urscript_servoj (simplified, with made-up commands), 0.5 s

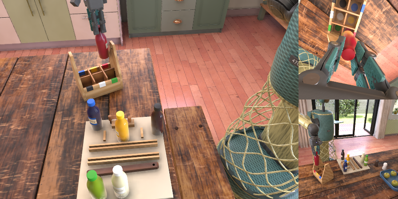R joints 138 45 29 86 -55 -74 14, 798 -461 281, -2 0 -100, 7 -100 0, 24. Torso joints 588. Camera 941 412 741, -27 -65 -71, -92 39 0
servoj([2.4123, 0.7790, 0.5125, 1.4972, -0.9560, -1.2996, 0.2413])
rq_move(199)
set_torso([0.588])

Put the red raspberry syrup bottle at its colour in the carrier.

servoj([2.3779, 0.7846, 0.4930, 1.5182, -0.9758, -1.2402, 0.2430])
rq_move(210)
